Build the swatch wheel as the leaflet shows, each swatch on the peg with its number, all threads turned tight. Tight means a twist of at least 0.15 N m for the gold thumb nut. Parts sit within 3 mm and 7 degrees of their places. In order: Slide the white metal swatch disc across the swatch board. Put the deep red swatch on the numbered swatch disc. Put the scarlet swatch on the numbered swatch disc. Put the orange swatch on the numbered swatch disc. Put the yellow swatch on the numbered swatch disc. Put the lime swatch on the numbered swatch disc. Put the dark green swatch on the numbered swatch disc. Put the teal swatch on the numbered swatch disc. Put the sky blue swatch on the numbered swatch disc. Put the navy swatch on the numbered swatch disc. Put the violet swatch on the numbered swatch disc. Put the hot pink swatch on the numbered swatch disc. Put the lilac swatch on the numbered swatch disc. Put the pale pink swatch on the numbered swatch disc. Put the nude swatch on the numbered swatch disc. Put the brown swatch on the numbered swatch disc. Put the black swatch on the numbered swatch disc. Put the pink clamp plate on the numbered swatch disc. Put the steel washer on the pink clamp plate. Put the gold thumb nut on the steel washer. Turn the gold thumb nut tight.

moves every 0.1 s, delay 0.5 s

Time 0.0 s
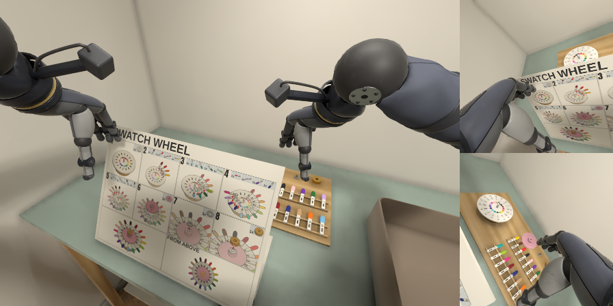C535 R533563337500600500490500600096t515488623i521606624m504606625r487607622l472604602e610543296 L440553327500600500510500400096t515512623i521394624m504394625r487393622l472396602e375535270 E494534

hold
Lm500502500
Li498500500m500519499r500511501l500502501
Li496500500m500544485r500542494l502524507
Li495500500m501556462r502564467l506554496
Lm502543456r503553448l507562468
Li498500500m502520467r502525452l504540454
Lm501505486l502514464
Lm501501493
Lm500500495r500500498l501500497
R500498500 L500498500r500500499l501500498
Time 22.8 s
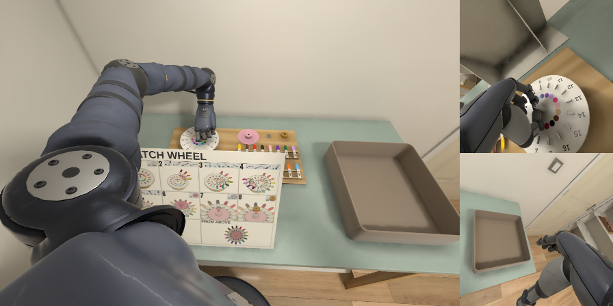C552 R604556278500600500568500573096t515488623i521606624m504606625r487607622l472604602e624537193 L473646385500600500505500600000t519459605i521449607m506455563r490457556l478459551e440564352 E543551

L503499499i500501500
L505494498500497500500r500500502l500500501
R500500500 L509489495500493500500l500500501
L521492488500483500500e493493499
L534499481500472500500e490495497
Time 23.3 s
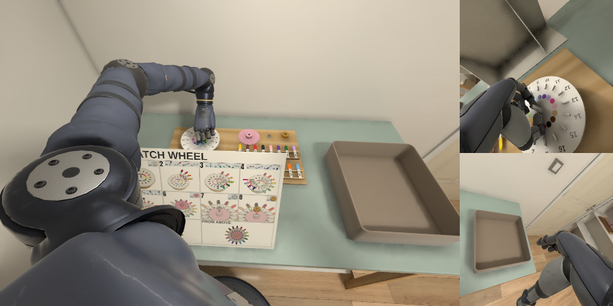C552 R604556278500600500568500573096t515488623i521606624m504606625r487607622l472604602e624537193 L472647385500600500505500600004t518466606i518438608m506456573r490459563l479460557e440564351 E543551

L545503475499463500500e487497496
L552505472499458499500
L554505471499456499500
L554506470500456499500
L553508470500457499500e492498497
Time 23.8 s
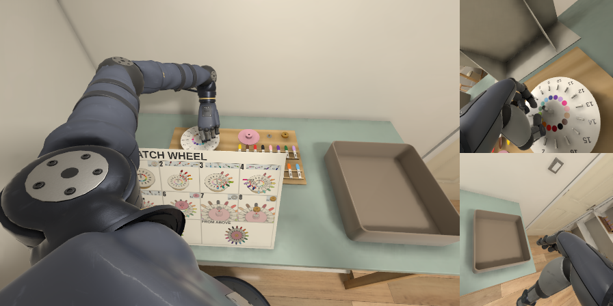C552 R604556277500600500568500573096t515488623i521606624m504606625r487607622l472604602e624536193 L476644383500600500497500600004t518466607i518439608m506456574r490459566l478461559e438562351 E543551

L550508472500459498500e503494502
L540506478500467498500e510490505
L528504484500477498500
L522504488501482498500
L519505489501484499500
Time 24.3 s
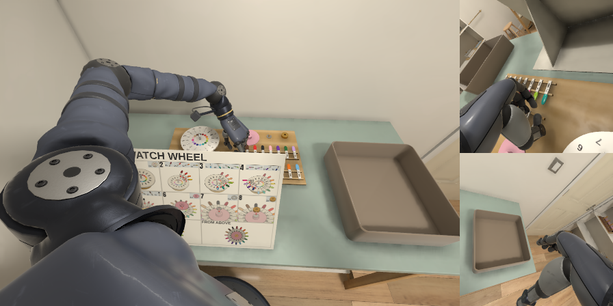C552 R604557277500600500568500573096t515488623i521606624m504606625r487607622l472604602e624537193 L505647367499600499424500565004t518466607i518439608m506456574r490459566l478461559e431562349 E543551

L517506490500487499500e524488507
L514508492500490499500e517499504
L508506496500494499500e506506501
L502502499e501504500
L499500500500499500500
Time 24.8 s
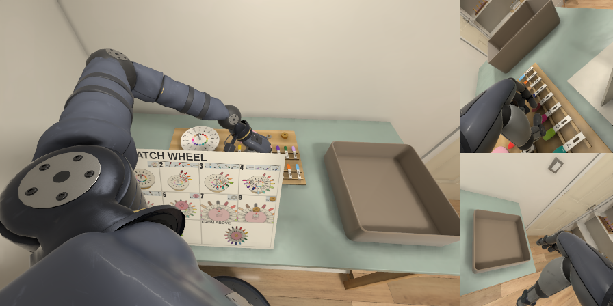C552 R604557277500600500568500573096t515488623i521606624m504606625r487607622l472604602e624537193 L525651356501600500401502515004t518466607i518439608m506456574r490459566l478461559e437558351 E543551

hold
hold
L501506502
L501511502
L500511501e501511499
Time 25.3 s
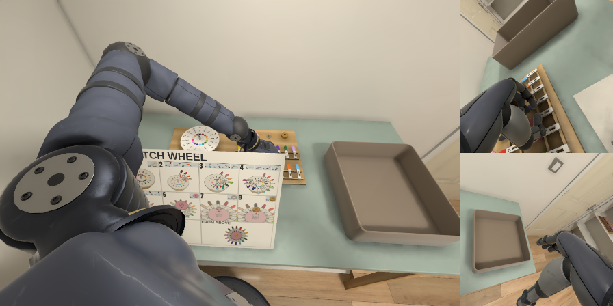C552 R604557277500600500568500573096t515488623i521606624m504606625r487607622l472604602e624537193 L531653353503600500400503499004t518466607i518439608m506456574r490459566l478461559e444556353 E543551

L500507501e499509499
L499504500e501503500
Le501502500
hold
hold
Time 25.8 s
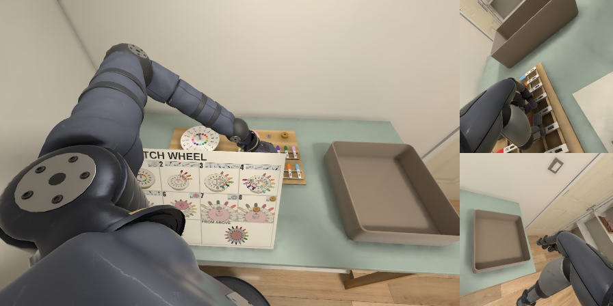C552 R604557277500600500568500573096t515488623i521606624m504606625r487607622l472604602e624537193 L531656353503600500400503499004t518466607i518439608m506456574r490459566l478461559e445557353 E543551

hold
hold
L499500500
hold
hold
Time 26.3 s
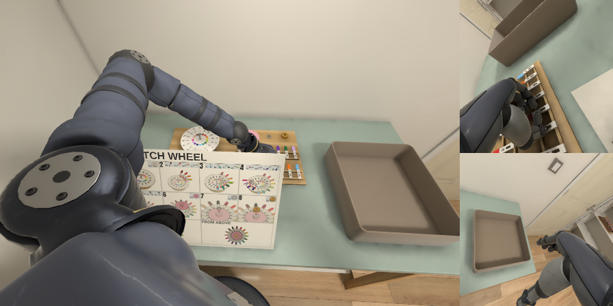C552 R604557277500600500568500573096t515488623i521606624m504606625r487607622l472604602e624537193 L531658353503600500400503499003t518466606i518439608m506456574r490459566l478461559e445560353 E543551

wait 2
Lt500496500i501505500
hold
Li501505500
Li501505500
Lt500502499i500501499
Li500501499m500500498r500500498l501500499
Lt500499499i500502499m500500497l501500498
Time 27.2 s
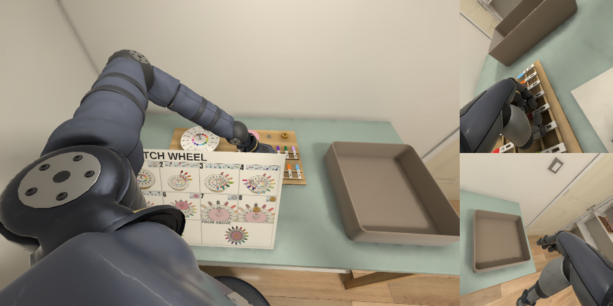C552 R604557277500600500568500573096t515488623i521606624m504606625r487607622l472604602e624537193 L531658353503600500400503499003t518466606i518439608m506456574r490459566l478461559e445560353 E543551

Lr500500497
Lm500500498l500500498
L500500500i500502499m500500498e497503499
L500498500e496503499
L499493500e492502498
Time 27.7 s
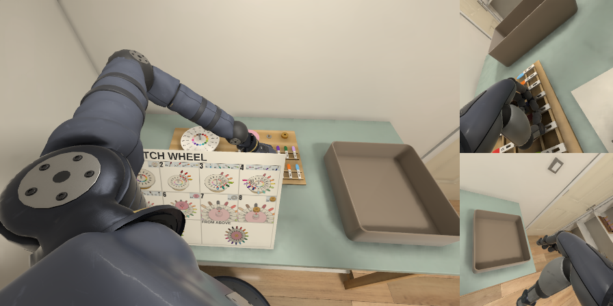C552 R604557277500600500568500573096t515488623i521606624m504606625r487607622l472604602e624537193 L531658353503600500400503499000t518464606i519444608m506456574r490459566l478461559e445560353 E543551

L499488501500500500500e491499498
L497488503e494495499
L495490505500501500500e491497498
L492492507e488499497
L489493508499501500500e489498497
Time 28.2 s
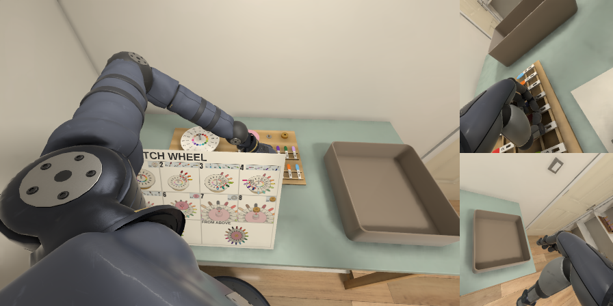C552 R604557277500600500568500573096t515488623i521606624m504606625r487607622l472604602e624537193 L531658353503600500400503499000t518465606i519445608m506456570r491459563l479461557e444560353 E543551

L486493511500502500500e487499496
L484494514500503500500e485500495
L481494516500503500500
L478493519500503500500
L473494522500503500500
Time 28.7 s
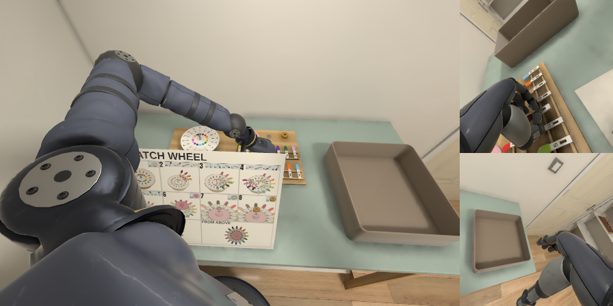C552 R604557277500600500568500573096t515488623i521606624m504606625r487607622l472604602e624537193 L528652355502600500400502500000t518465607i519445608m506456570r491459563l479461557e438559352 E543551

L468493526500504500500
L463493530500505500500
L460494533500505500500
L458495535500506500500
L458496536500506500500e496499498
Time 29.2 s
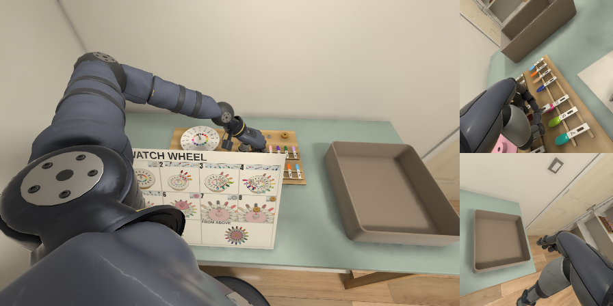C552 R604557277500600500568500573096t515488623i521606624m504606625r487607622l472604602e624537193 L520649362503600500400503504000t518465607i519445608m506456570r491459563l479461557e429559348 E543551

L458497536500506501500e501498500
L461497534500506501500
L466499528500505500500
L472501523500503500500
L481504516500502501500
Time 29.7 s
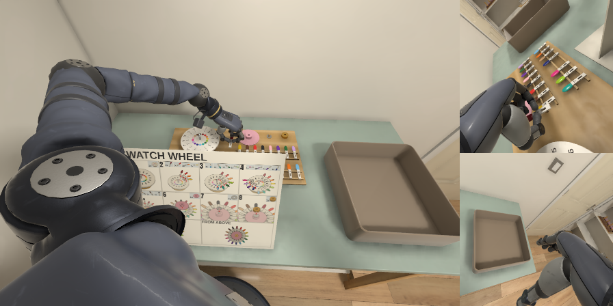C552 R604557277500600500568500573096t515488623i521606624m504606625r487607622l472604602e624537193 L498645381503600499401503514000t518465607i519445608m506456570r491459563l479461557e420560344 E543551

L489506510501502501500
L495504504
hold
L500500500
hold
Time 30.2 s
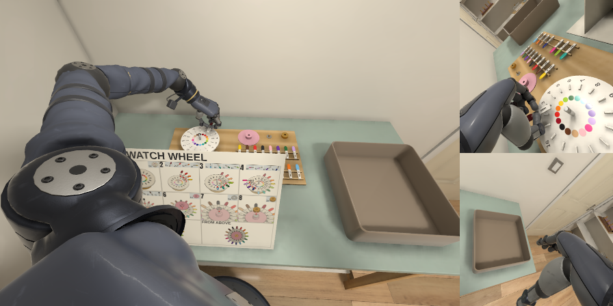C552 R604557277500600500568500573096t515488623i521606624m504606625r487607622l472604602e624537193 L478644398503600499403503523000t518465607i519445608m506456570r491459563l479461557e422562345 E543551

hold
L500501501500501500500
L499502501500502500500
L499503501
L500502500
L501502499
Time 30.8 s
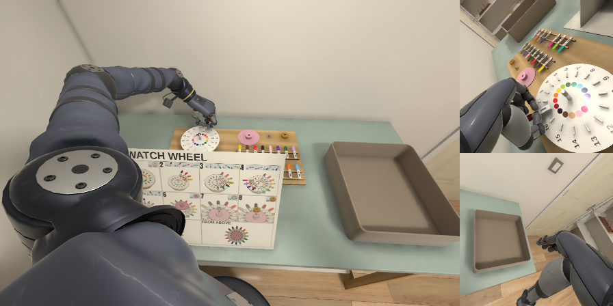C552 R604557277500600500568500573096t515488623i521606624m504606625r487607622l472604602e624537193 L475646400502600499403503525000t518465607i519445608m506456570r491459563l479461557e424564346 E543551

hold
L502501499
L502501500
L500501500
L499501500
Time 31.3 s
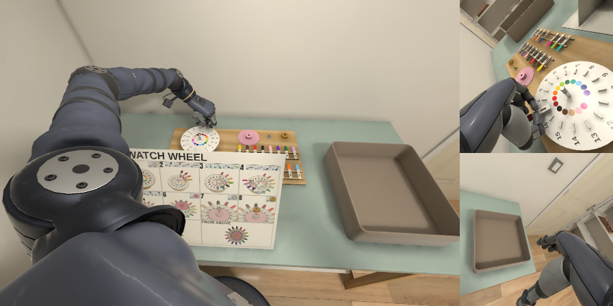C552 R604557277500600500568500573096t515488623i521606624m504606625r487607622l472604602e624537193 L475647401502600499404503526000t518465607i519445608m506456570r491459563l479461557e426565346 E543551

L498501500
L498501500
L499501499
L500501499
L500501498
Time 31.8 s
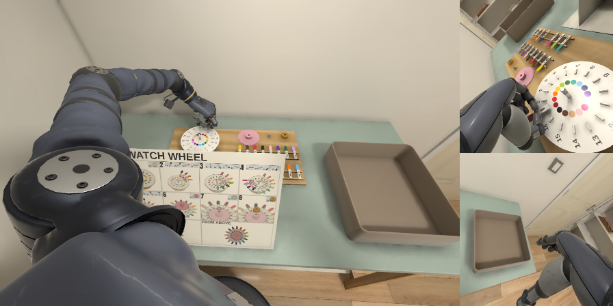C552 R604557277500600500568500573096t515488623i521606624m504606625r487607622l472604602e624537193 L476647401502600499404502526000t518465607i519445608m506456570r491459563l479461557e426565346 E543551

L500501498
hold
hold
Li500501500
Lt500499500
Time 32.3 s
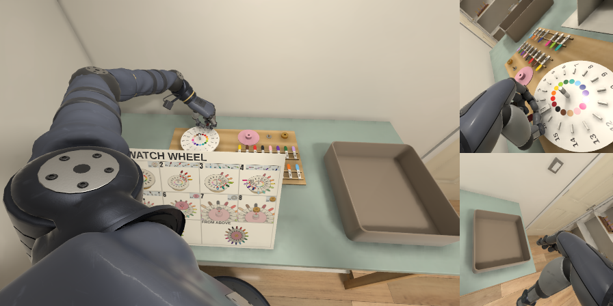C552 R604557277500600500568500573096t515488623i521606624m504606625r487607622l472604602e624537193 L475648400502600499404502526000t518465607i519445608m506456570r491459563l479461557e426565346 E543551

Lt500501500i500499500
Lt500503500i500497500
Lt500504501
Lt500502500i499496500m500500501r500500501l500500501
Lt500499500m500500502r500500502l500500502
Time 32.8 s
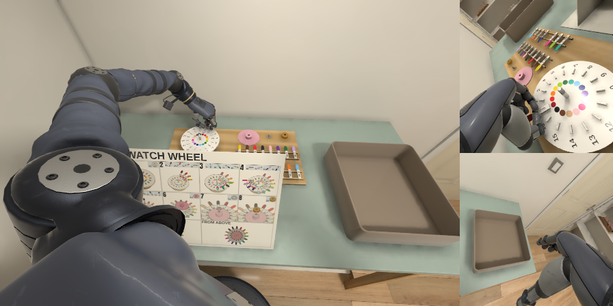C552 R604557277500600500568500573096t515488623i521606624m504606625r487607622l472604602e624537193 L475648400502600499404502526000t517465607i519445608m506456570r491459563l479461557e425565346 E543551

hold
L501498500t500499500m500500502r500500502
L505493498m500500502l500500501
L512489494500498500500
L525493487500496500500m500500502
